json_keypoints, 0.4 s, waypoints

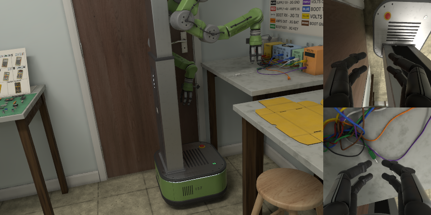R 424 -142 913, 0 0 -100, -33 -94 -1, 21, tips 18 -19 146, 18 18 147, -18 19 147, -18 -19 147. L 56 192 600, -25 0 -97, 0 -100 0, 50, tips 18 33 146, 18 -33 146, -18 -33 146, -18 33 146. Base. Camera -407 -1714 1305, 14 93 -35, 98 -19 -10
{"right": {"points": [423.2, -143.0, 1033.5, 430.3, -123.1, 913.6, 416.8, -161.9, 913.4], "thumb": [18.1, -18.8, 146.3], "index": [18.4, 18.4, 146.8], "middle": [-18.4, 18.8, 146.6], "ring": [-18.4, -18.8, 146.9]}, "left": {"points": [85.4, 191.8, 716.2, 55.7, 156.9, 600.0, 55.6, 226.8, 600.0], "thumb": [18.4, 33.1, 146.4], "index": [18.4, -32.9, 146.4], "middle": [-18.4, -32.9, 146.4], "ring": [-18.4, 32.9, 146.4]}, "base": [0.0, 0.0, 0.000]}

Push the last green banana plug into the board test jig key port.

{"right": {"points": [420.5, -142.8, 1010.0, 417.2, -122.1, 890.1, 423.7, -162.7, 890.0], "thumb": [18.1, -18.9, 146.2], "index": [18.4, 18.3, 146.9], "middle": [-18.4, 19.2, 146.8]}, "left": {"points": [85.7, 191.9, 716.1, 55.9, 156.8, 599.8, 55.8, 227.1, 599.9], "thumb": [18.4, 32.9, 146.3], "index": [18.4, -32.6, 147.0], "middle": [-18.4, -32.6, 147.0], "ring": [-18.4, 32.6, 147.0]}, "base": [0.2, 0.0, 0.000]}
